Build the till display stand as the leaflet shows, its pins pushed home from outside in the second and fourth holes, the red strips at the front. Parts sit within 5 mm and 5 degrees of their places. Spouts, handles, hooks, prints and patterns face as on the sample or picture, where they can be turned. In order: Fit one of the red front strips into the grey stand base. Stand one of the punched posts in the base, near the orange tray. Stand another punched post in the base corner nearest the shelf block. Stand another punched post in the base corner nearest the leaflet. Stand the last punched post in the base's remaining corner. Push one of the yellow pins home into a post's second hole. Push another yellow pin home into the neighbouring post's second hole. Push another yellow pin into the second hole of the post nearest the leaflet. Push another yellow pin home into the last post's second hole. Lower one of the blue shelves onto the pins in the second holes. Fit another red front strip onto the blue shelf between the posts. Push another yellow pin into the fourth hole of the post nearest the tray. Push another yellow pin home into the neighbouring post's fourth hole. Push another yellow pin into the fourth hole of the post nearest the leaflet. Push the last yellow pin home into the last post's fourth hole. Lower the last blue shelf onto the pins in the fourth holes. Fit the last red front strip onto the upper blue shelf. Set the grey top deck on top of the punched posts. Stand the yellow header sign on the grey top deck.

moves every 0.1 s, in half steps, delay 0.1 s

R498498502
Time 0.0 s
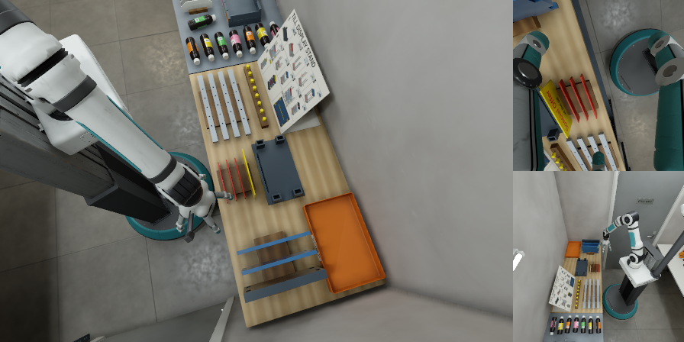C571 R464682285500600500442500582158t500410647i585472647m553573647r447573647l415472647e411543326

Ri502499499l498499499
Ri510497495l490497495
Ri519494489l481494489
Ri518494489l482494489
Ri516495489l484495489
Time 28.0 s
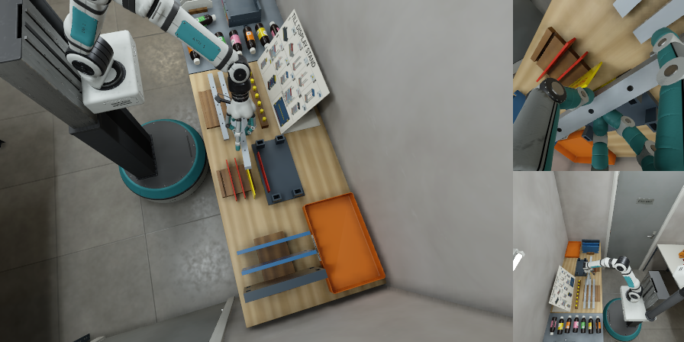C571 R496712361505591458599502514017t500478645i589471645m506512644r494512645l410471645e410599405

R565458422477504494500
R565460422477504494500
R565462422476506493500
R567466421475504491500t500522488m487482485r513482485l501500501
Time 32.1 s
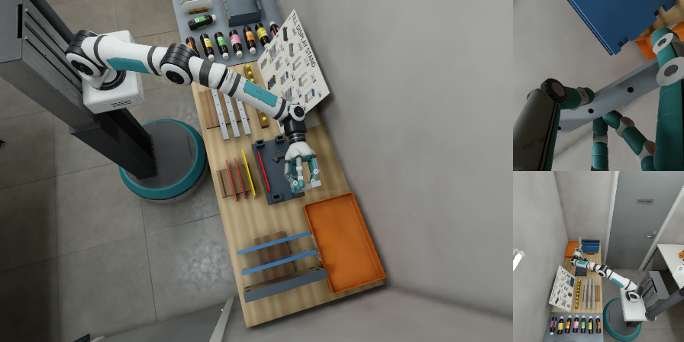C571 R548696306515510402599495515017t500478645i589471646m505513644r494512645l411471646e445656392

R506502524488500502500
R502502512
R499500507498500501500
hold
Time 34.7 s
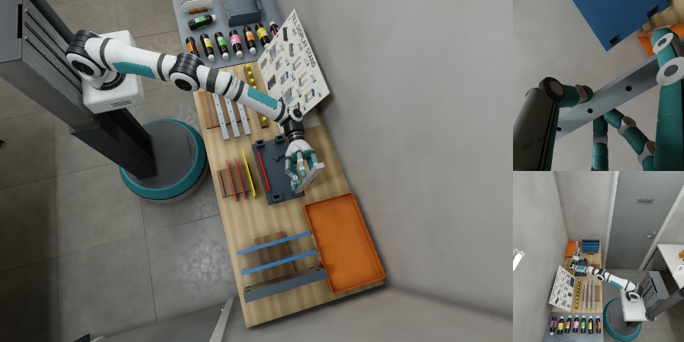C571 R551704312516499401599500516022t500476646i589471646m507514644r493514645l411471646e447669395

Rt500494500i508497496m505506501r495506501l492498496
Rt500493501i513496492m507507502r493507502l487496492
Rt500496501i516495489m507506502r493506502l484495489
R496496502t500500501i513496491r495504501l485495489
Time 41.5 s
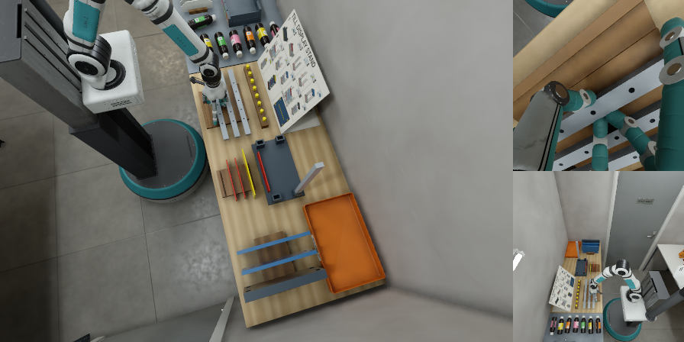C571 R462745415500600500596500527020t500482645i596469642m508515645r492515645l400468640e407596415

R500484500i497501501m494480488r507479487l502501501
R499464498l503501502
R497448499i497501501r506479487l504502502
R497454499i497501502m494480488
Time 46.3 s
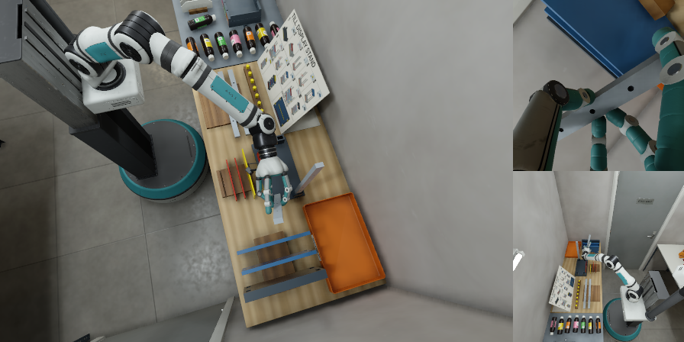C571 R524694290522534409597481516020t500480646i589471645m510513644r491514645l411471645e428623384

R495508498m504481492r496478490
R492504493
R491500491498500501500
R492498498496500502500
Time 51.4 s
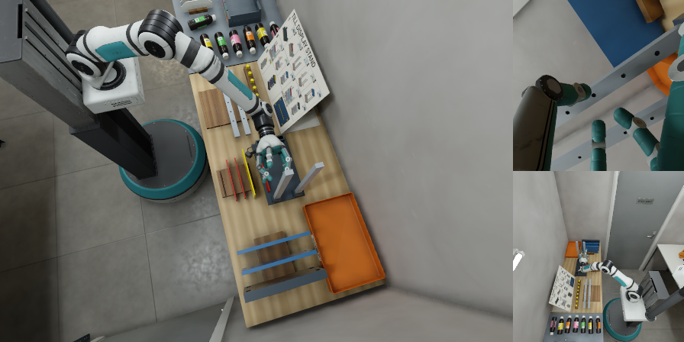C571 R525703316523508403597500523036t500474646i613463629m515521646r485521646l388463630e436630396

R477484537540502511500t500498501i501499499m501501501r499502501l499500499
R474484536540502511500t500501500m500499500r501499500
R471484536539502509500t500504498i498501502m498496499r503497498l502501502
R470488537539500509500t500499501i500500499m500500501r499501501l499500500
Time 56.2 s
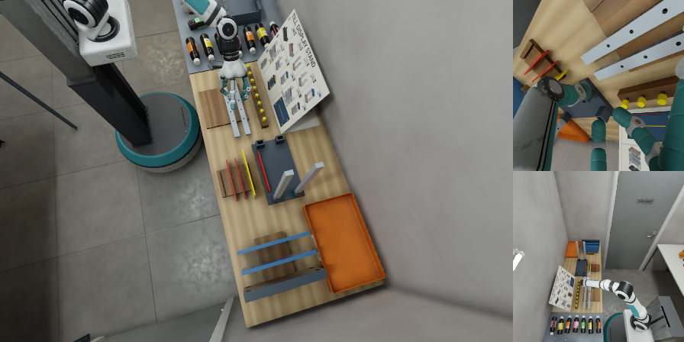C571 R487713403512587452597501526037t500473647i613464629m515521647r485522646l387464629e398602457

R472552533534500509500
R470552534534500509500
R470554534536500508500
R470552534535498506500
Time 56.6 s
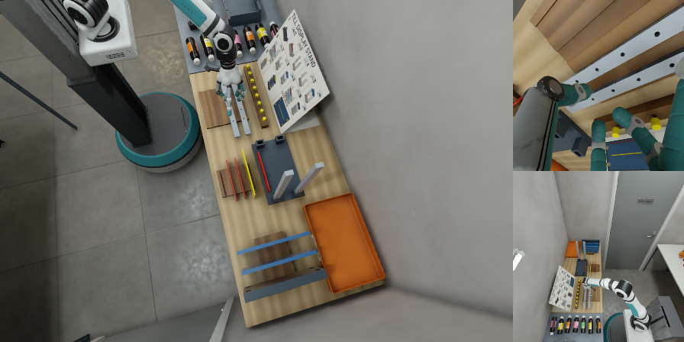C571 R481726411506597475597501526037t500473647i613464629m515521647r485522646l387464629e399604454

R471548531532498506500
R474540527526500507500
R482530521521500505500
R488516511513500502500
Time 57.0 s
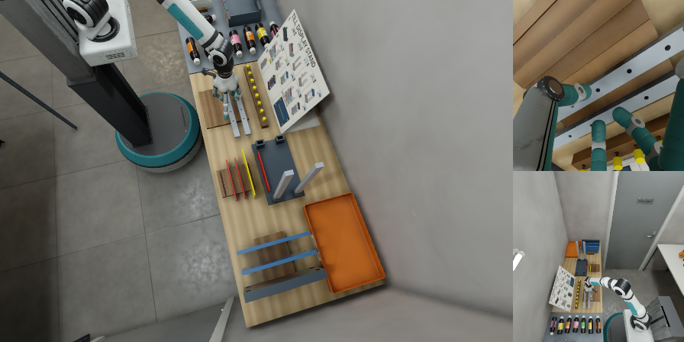C571 R476736418501600497596500527037t500473647i613464629m515521647r485522646l387464629e402607449

hold
hold
hold
hold
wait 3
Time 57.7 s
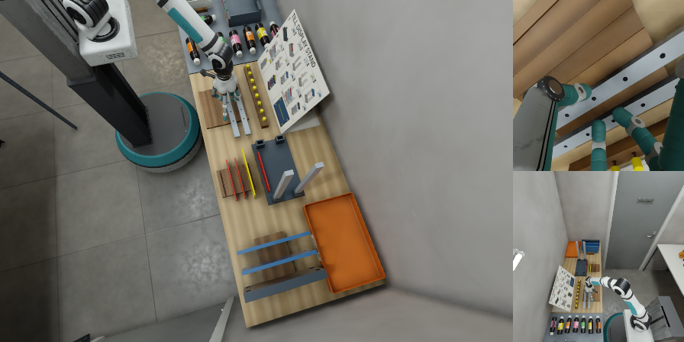C571 R475737419501600500596499527037t500473647i613464629m515521647r485522646l387464629e402608448

R499504503
R499512503
R498524501
R498530501
R498530501
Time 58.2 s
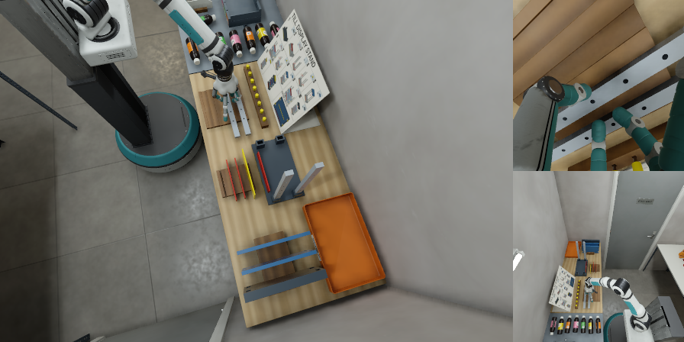C571 R475740419501600500596499527037t500473647i613464629m515521647r485522646l387464629e404610448

R500522500499500498500
R497512499
Rt500501500m499499500r501499500
Rt500504500m497496500r502496500
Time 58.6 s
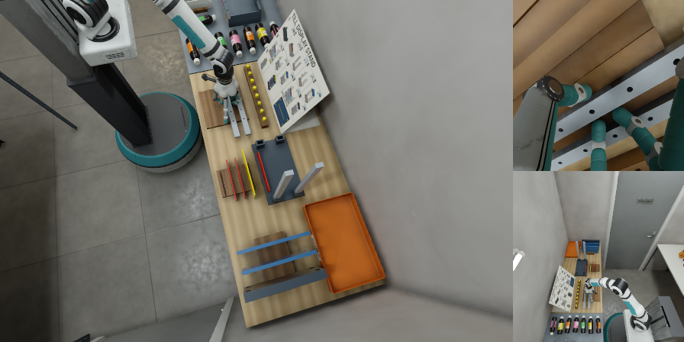C571 R475744419501600500596499526037t500474646i613464629m515521647r485522646l387464629e406612447

hold
Rt500504500m497496500r503496500
Rt500504500m497496500r503496500
Rt500504500m497496500r503496500
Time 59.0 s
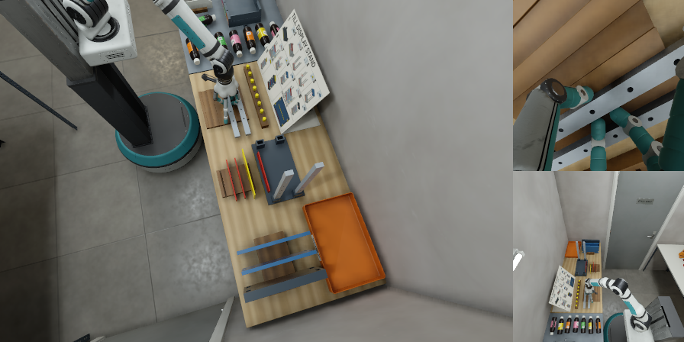C571 R475744419501600500596499526028t500477646i613464629m513517647r487518647l387464629e406612447

Rt500504500m499500500r503496500
Rt500504498m497497498r503497498l501500501
Rt500515492i497501503m492488493r508489493l504501504
Rt500523484i495502505m487481486r512482486l506502505
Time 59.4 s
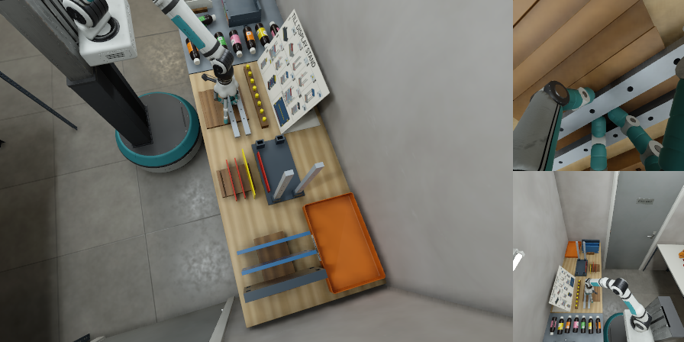C571 R475744419501600500596499526024t500479646i613464629m511516646r489516647l387464629e405612447

Rt500526483i494502505m487479485r513480485l506502505
Ri494502505r511480486l506502505
Ri494502505m490480486r509480487l506502505
Ri494502505l506502505
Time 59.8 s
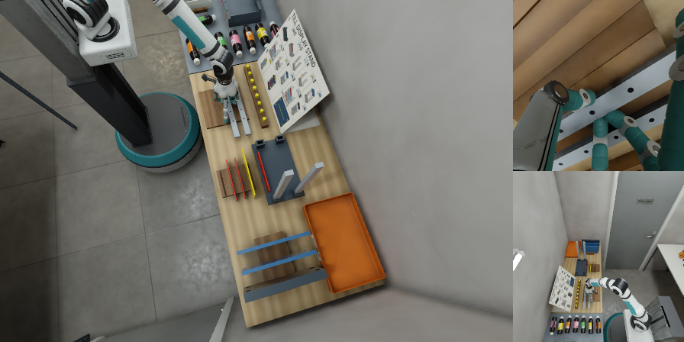C571 R475745419501600500596499526019t500481645i606466635m508515645r492515645l394466635e406612447

Ri494502504m491479487l506502504
Ri494502504r508480487
R499502503i494502504m492479487
R499494503i493502504l504501502
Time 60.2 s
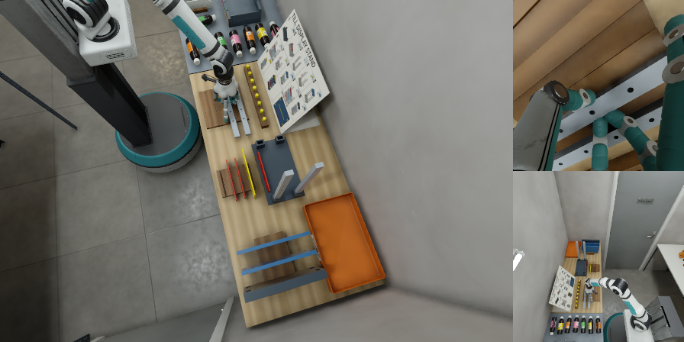C571 R475745419501600500596499527019t500481645i599468640m508515645r492515645l401468640e406612447

R498484501r507479487l505502503
R498464501
R497448499t500525483i497501501m493478486l505501502
R497452499
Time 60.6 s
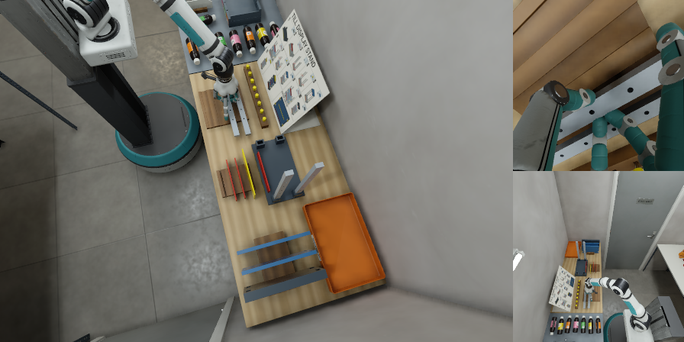C571 R475740419501600500596499527019t500481645i593470644m508514645r492514645l406470643e404610448

R498468501i497501501m494478486r506479487l503501501
R498484501l502501501
hold
hold
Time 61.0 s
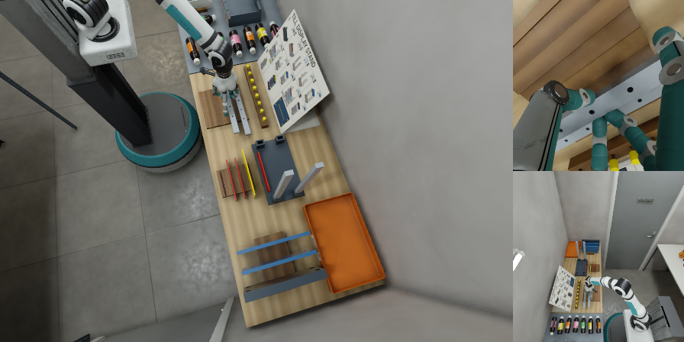C571 R475735419501600500596499527019t500480645i589471645m508514645r492514645l410471645e401607449

hold
R507492476496506502500m495478487r505479488
R515486447490514503500
R520478422487522500500
R524470408483526498500
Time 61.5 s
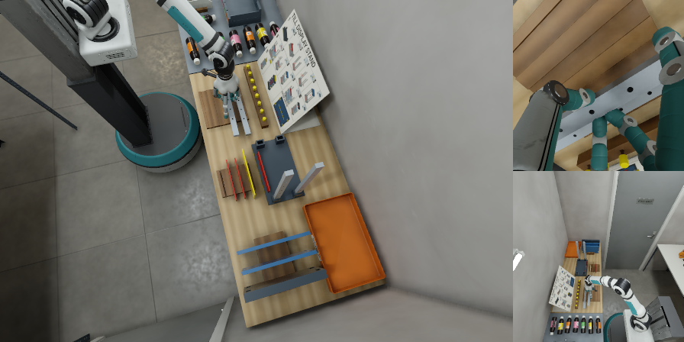C571 R477733413500600497598501522019t500480645i589471645m508514645r492514645l411471645e402609447

R535464407478524493500
R547460414475516491500t500526483m496478487r503479488
R556456423470508491500
R563454431466504491500
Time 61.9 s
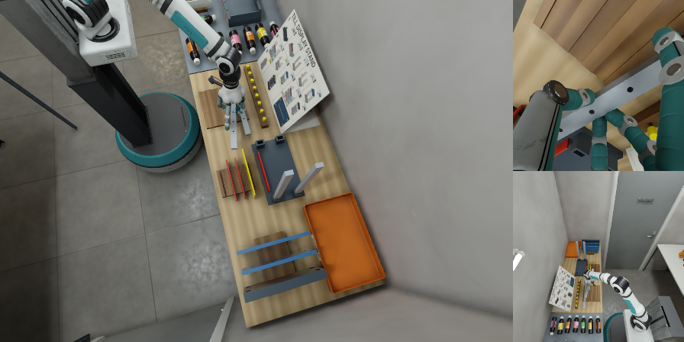C571 R484727393502598482600499505019t500480645i589471645m508514645r492514645l411471645e404613443

R560454439462502493500
R552454445461500496500m497478487
R544456447460496496500
R539458450461494498500m498478488r502479489
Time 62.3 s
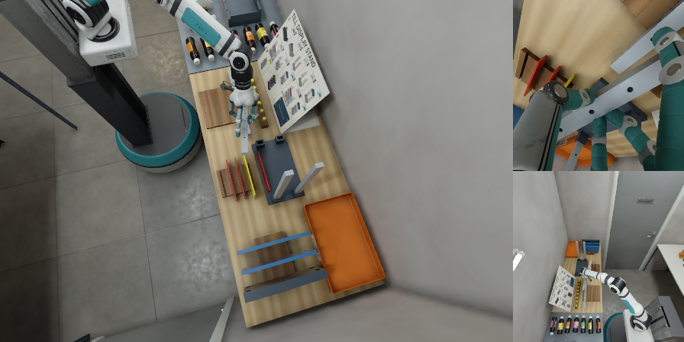C571 R497717378505590458600496504019t500480645i589471645m509514645r491514645l411471645e409618443

R535458454461494498500
R531456456461494498500
R532450458460494496500
R538446464461494496500
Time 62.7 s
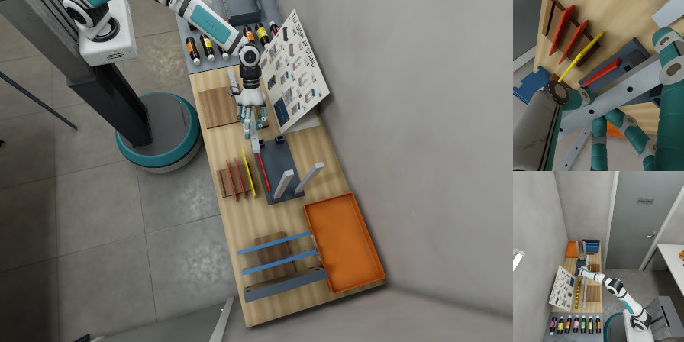C571 R505708366508575434600497509019t500480646i589471645m509513645r491514645l411471645e413622444

R554444474462496488500t500527482m498478488r501479489
R568444482466498482500
R570454488468498478500
R567466490470496477500
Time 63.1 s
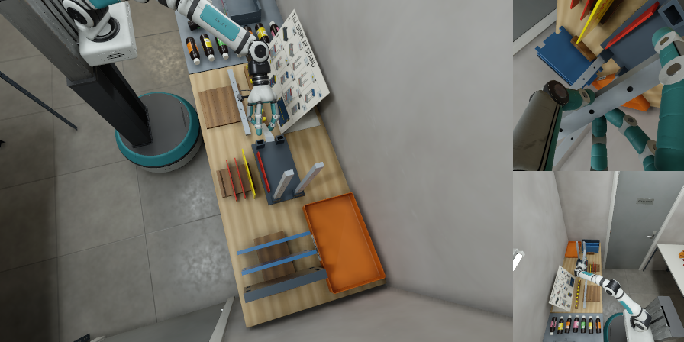C571 R517696359515554417599492513019t500480646i589471645m509513645r491514645l411471645e417628445

R551486489475494482500m499478488r500479489
R533502489482496487500
R515504494490498494500
hold
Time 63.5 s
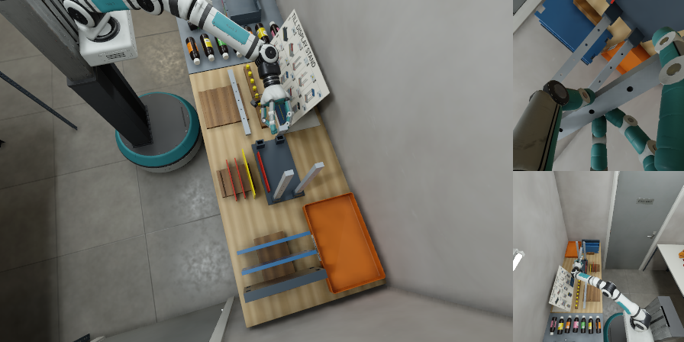C571 R529692356523536410597482518019t500480646i589471645m509513645r491513645l411471645e423639445

Rm500478489r499479490
R496498502499498498500
hold
R496498502500500500500
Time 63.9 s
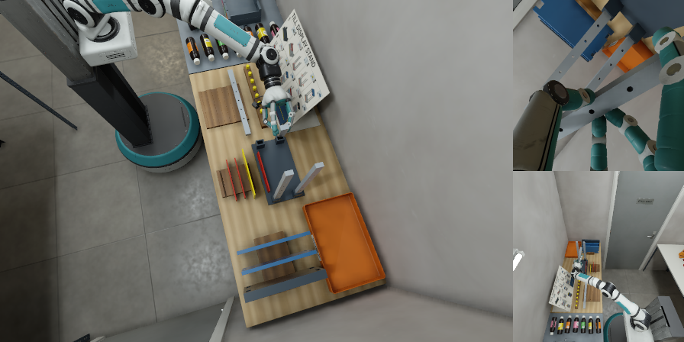C571 R530693356524534409596481519019t500480646i589471645m509513645r491514645l411471645e423639445

hold
Rm501477489r498479490
hold
hold
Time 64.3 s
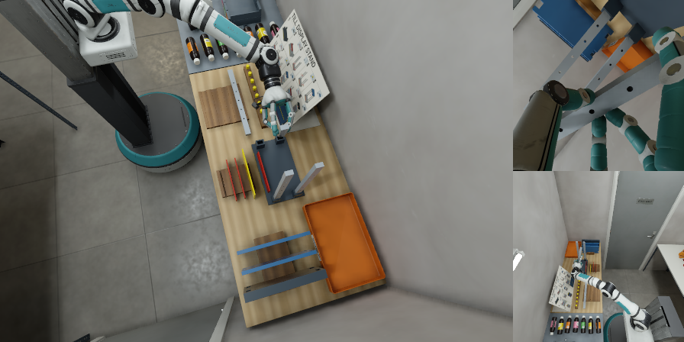C571 R530693356524534409596481519019t500480646i589471645m509513645r491514645l411471645e423639445

R496494502
Rt500527481r497478490
hold
hold
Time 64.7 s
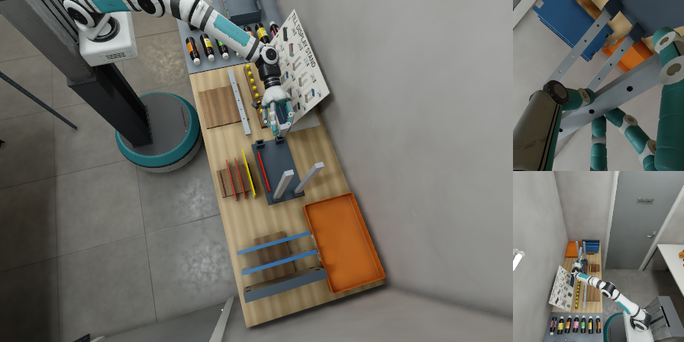C571 R530693356524534409596481519019t500480646i589471645m509513645r491513645l411471645e423639445

R496498502
R496500502m502478489r496479490
R496504502501502497500
R496506502
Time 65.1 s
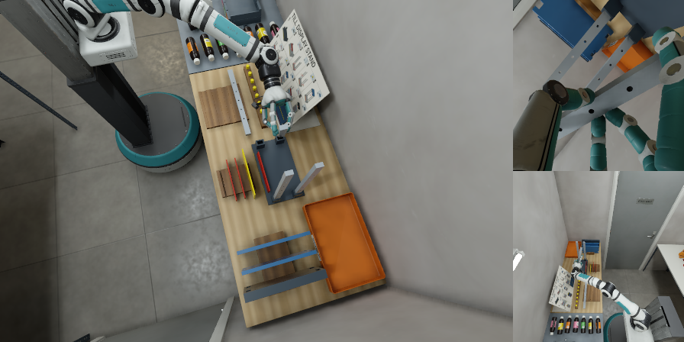C571 R530693356524534409596481519019t500480646i589471645m509513645r491513645l411471645e423639445

R496508502
R496508500
R494506497
R490500494t500528481m503478489r496479491
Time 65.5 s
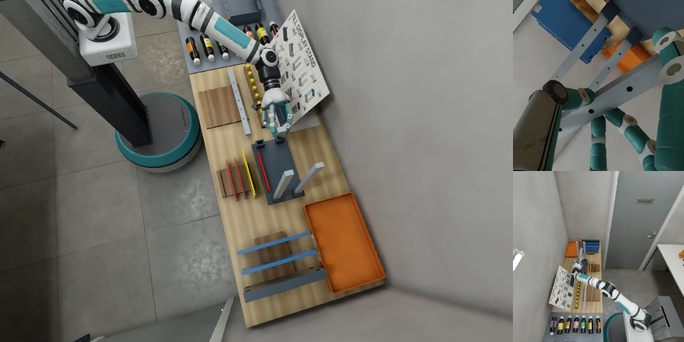C571 R529696356524534409596480518019t500479646i589471645m509513645r490513645l411471645e423640444

R490498494498500501500
R493498499494500501500
R500500518484498504500
R505498536477498508500
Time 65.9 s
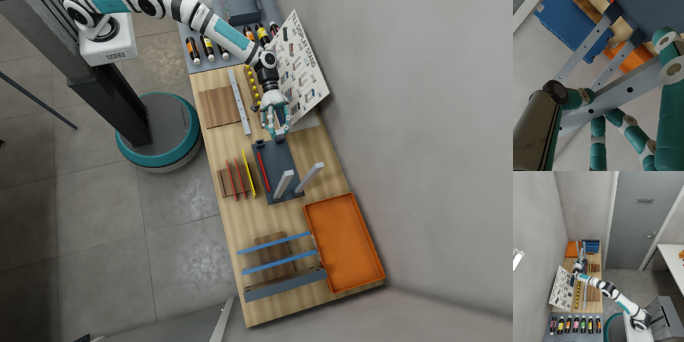C571 R528696355524531408597482518019t500479646i589471645m509513645r490513646l411471645e423640444

R509496547471498509500m505477489r495479490
R509496547468498508500
R511500546468496508500
R510500545471496509500
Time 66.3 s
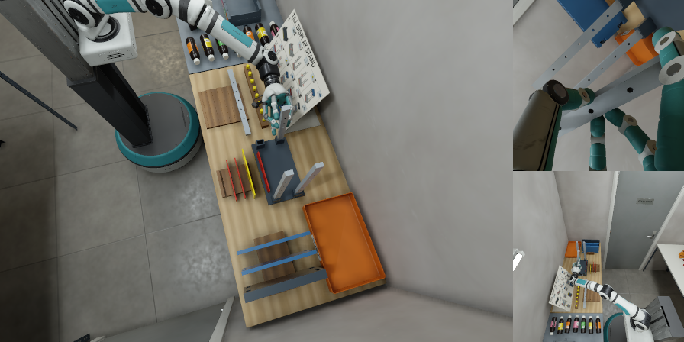C571 R531696365525510404597494524019t500479646i589471645m509513645r490512645l411471645e427645450

R508502536479498507500
R506502524488500502500
R502504512
R499500507498500501500
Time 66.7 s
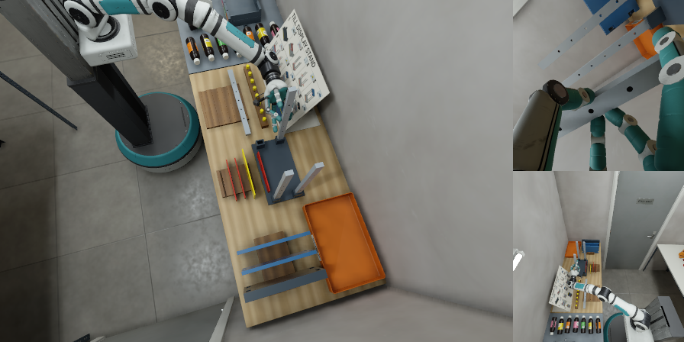C571 R533697371525500403597499525019t500479646i589471645m509513645r490512645l411471645e428649452

R499498503
Rt500529480m506478490r494480491
hold
hold
R496504502
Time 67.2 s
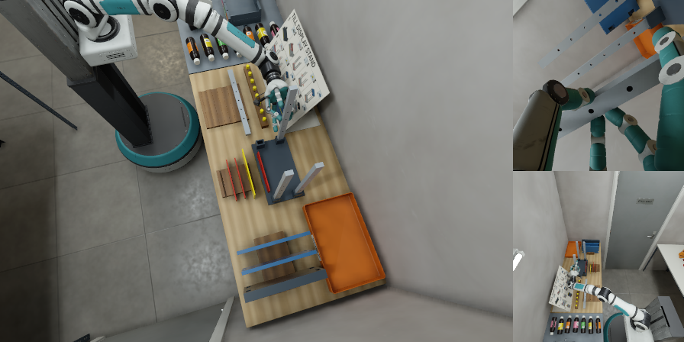C571 R533697371525500403597500525019t500479646i589471645m510513645r490513645l411471645e429650452

R496512502
R499522503497500499500
R499528503t500522486m502484493r499486494
R499526503t500508496m500495498r499495498
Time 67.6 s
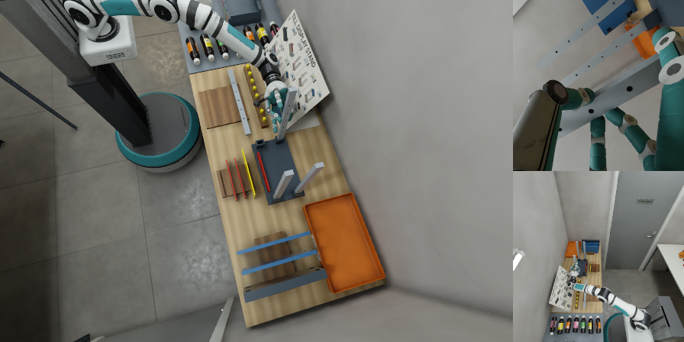C571 R534700371525499403597500525019t500479646i589471645m510513645r490513645l411471645e429653452

R498514501t500499500m501500500r499500500
R496506502m501500500r499500500
Rm501500500r499500500
Rt500500499m501501500r499500500
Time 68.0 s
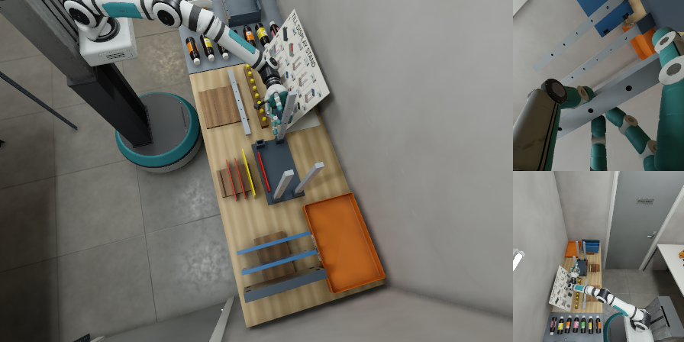C571 R534704372525499403597500525023t500477646i589471645m510514646r490514646l411471645e430656452

Rt500498499m503502499r497502499
Rt500494500i508497496m506507500r494507500l492497496
Rt500493500i513496493m506507500r494508500l485495491
Rt500496500i513496492m504506501r496506501l485495490
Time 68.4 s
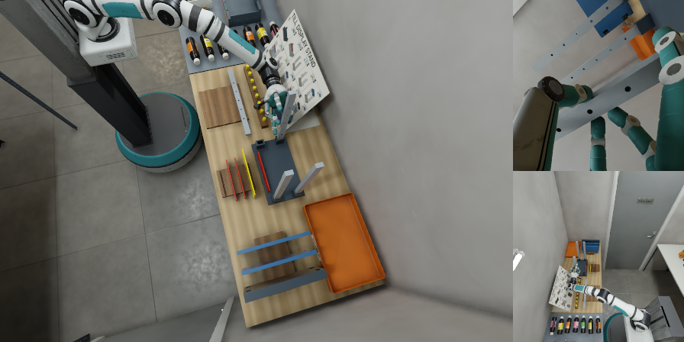C571 R534704372525499403597500525029t500474646i591471644m512517645r487516645l409470644e430656452

Rt500500501i513496491l487496491
Rt500502501i511496491r500501501l491497493
Ri508497493m500501501l493498494
R496498505t500501500i505498496
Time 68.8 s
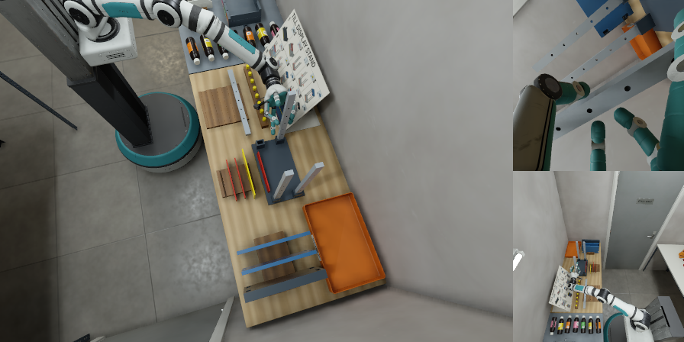C571 R534704372525499403597500525040t500471647i607465634m516522646r483522646l391465633e430656452

R495498512
R491498525
R486496537501500502500
R473494544506504508500t500502499m499499499r501499499
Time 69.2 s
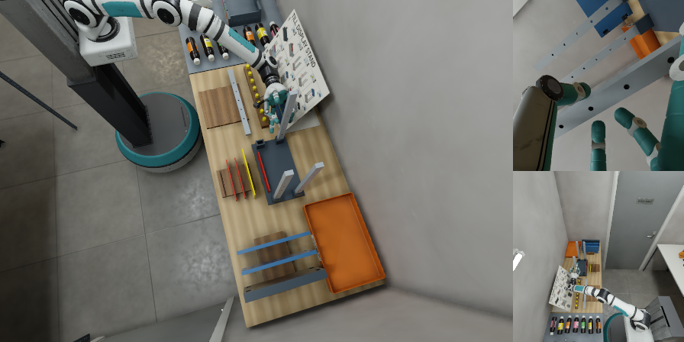C571 R533704374525499403597500525040t500472647i613463629m516523647r484522647l388464629e430655454

R454492540517508520500t500505498i499500501m497496498r503497498l502501502
R443500537530512527500t500501500i500500499m500499500r500499500l499500500
R444518536544514527500t500503499i499500500m499498499r501498499l501500501
R454534540553512524500t500505498i497501503m497496499r503496499l506501505
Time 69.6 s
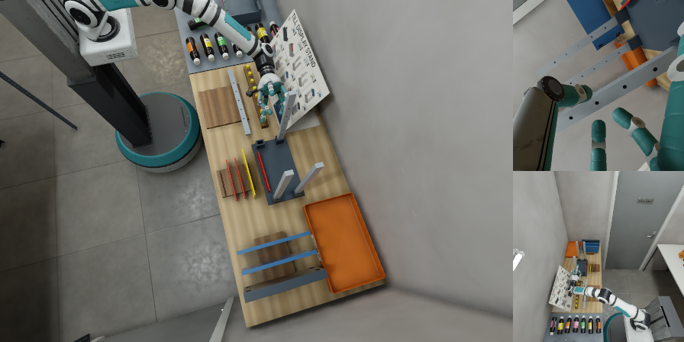C571 R524705383520514403597509521035t500475646i612463630m515521646r485521645l388464630e427641458

R457540543556510520500t500499501i502499498m500501501r500501501l499500499
R456538546558508515500m501502501l498499498
R455538547559504514500
R450534547560502511500i504499496
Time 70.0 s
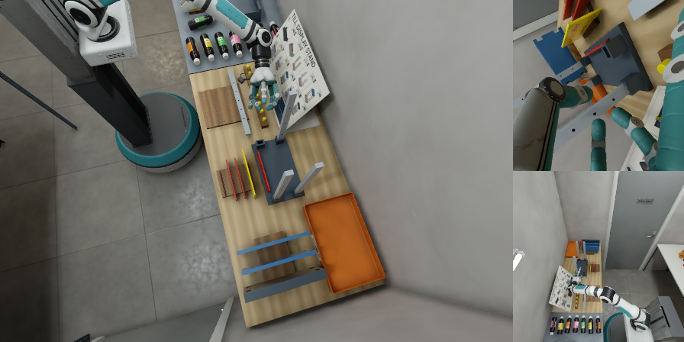C571 R514714393508552415597516519034t500475646i609464632m514520646r485520646l389464630e422630459

R447536549561502508500
R443536551563504508500
R439538552562502506500
R439540555561502504500
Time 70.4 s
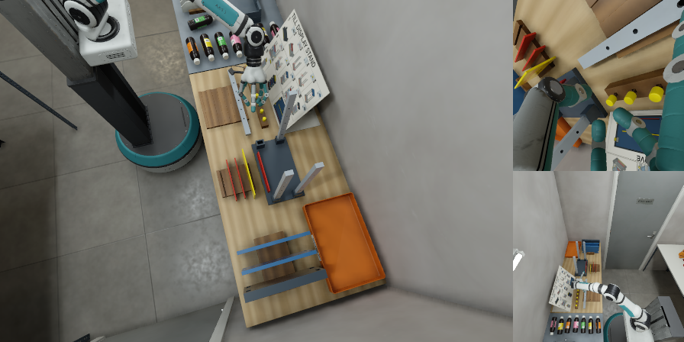C571 R503723404502584446596513524037t500474647i610464631m515522646r485521647l388463629e415620457

R438542558562502501500
R443542555556502500500
R455538547545502499500
R469528532531500499500
